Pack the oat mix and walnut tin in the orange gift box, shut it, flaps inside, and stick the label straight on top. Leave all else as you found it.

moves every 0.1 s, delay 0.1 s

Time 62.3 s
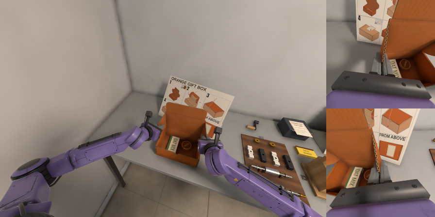C541 R552636349510550586599497490007e614618251 L499636367545550574584503446007e396612293

R491505498509521500500 L506505494507479494500
R492507497512517499500 L504507493510483493500
R493509495515512498500 L502509493513488492500
R495512493518506495500 L499512492517494492500
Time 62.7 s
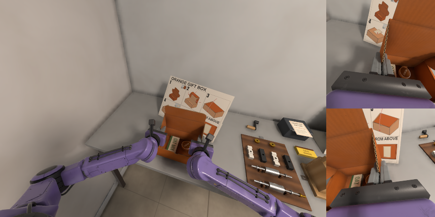C542 R549638348531538587594500467007e604624256 L500638364530539587595500468007e404622291

R496513492520503494500 L498513492520497493500
R497515492521501492500 L498514492521499493500
R498515493520500493500 L498514494520500493500
R499511496514500494500 L499511496514500496500
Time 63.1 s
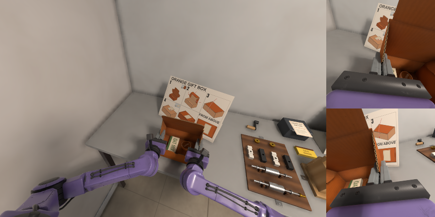C541 R547642345536510593593503464007e601629254 L500642362529510595596497471007e405630282

R499507498 L500506498507500498500
hold
hold
hold
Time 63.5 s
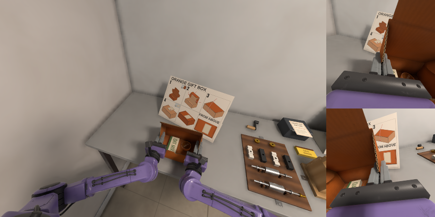C541 R547644345536503593593503464007e600630253 L500644361529503596596497471007e405632280

R500500500500500500500
hold
hold
hold
R500500500500500500519
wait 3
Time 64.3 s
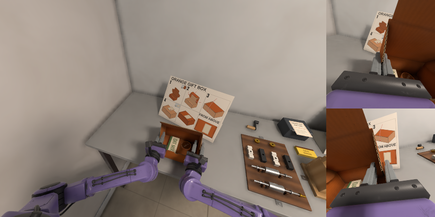C541 R547644345536503593593503464026e600630253 L500644361529503596596497471007e405632281

R499495497498498499500
R496482488493493496500
R493468479489488493500
R492459474488485491500
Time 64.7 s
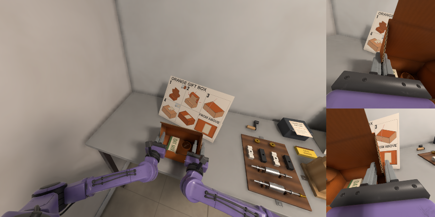C542 R546640342532506595595499468026e602629253 L500644361529503596596497471007e405632280

R496458477488484490503e531475490
R506463483487484490500
R517469490487484490500
R526473495487485490500
